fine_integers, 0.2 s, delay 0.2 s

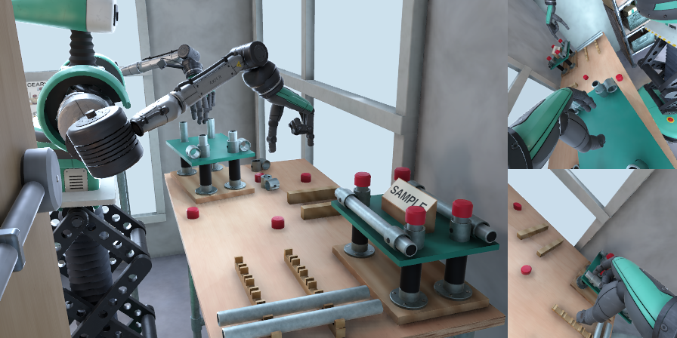R 458 -342 284, 0 0 -100, 99 16 0, 55, tips 15 -1 124, 15 94 126, 6 44 75, -10 40 67, -21 39 59. L 347 239 235, -3 0 -100, -19 98 0, 54, tips 15 -12 124, 24 -81 126, 7 -82 126, -10 -40 66, -21 -39 60. Base. Camera 102 -1300 566, 26 91 -32, 96 -28 -3
45812,-34176,28421,20376,23829,-15,5477,1463,-102,12450,1463,9395,12572,621,4355,7455,-953,3984,6655,-2148,3936,5920,34699,23878,23478,3003,-30947,6,5398,1485,-1240,12437,2355,-8119,12562,677,-8158,12562,-972,-4013,6585,-2141,-3906,5955,0,0,0

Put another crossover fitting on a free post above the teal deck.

45806,-34706,28255,20400,23860,62,5455,1483,-24,12451,1470,9357,12573,623,4357,7466,-956,3977,6655,-2131,3939,5909,34686,23380,23598,3002,-30956,-97,5394,1487,-1258,12434,2353,-8137,12563,664,-8148,12559,-975,-4021,6553,-2124,-3906,5958,-8,-252,-2
